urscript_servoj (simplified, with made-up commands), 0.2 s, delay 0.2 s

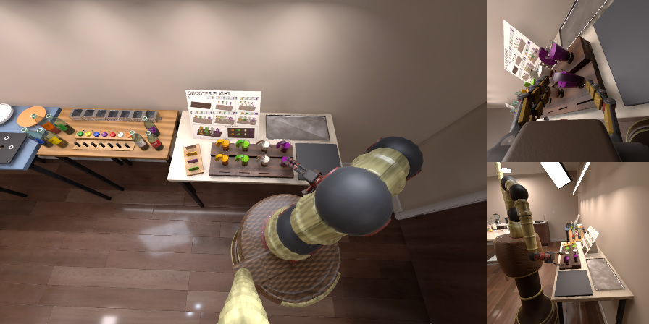R joints 77 9 93 75 88 62 -111, 341 -246 97, 86 21 -47, -32 -50 -81, 81. Torso joints 431. Camera 30 164 1042, 41 -16 -90, -37 -93 0
servoj([1.3398, 0.1552, 1.6210, 1.3092, 1.5381, 1.0888, -1.9331])
rq_move(99)
set_torso([0.431])

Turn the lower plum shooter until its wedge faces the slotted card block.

servoj([1.3829, 0.1084, 1.6004, 1.3565, 1.4685, 1.0779, -1.9331])
set_torso([0.429])
